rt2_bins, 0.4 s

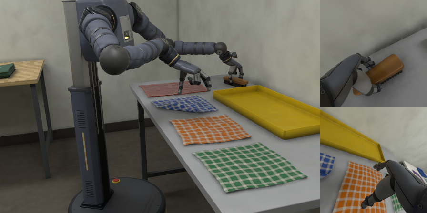R 449 -159 154, 15 1 -99, 98 10 15, 96, tips 15 -12 123, 23 106 124, 6 106 125, -10 40 66, -21 39 59. L 598 502 31, 0 0 -100, -74 -67 0, 45, tips 15 -15 124, 23 -75 125, 6 -75 125, -10 -40 64, -21 -39 58. Base. Camera 640 -1475 530, -23 92 -32, 97 24 -4

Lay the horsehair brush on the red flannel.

0 128 128 128 128 128 128 0 128 128 128 128 128 128 128 128 128 128 128 128 128 128 128 128 128 139 128 128 128 175 128 126 128 128 129 128 128 131 128 128 128 125 128 127 125 128 128 128
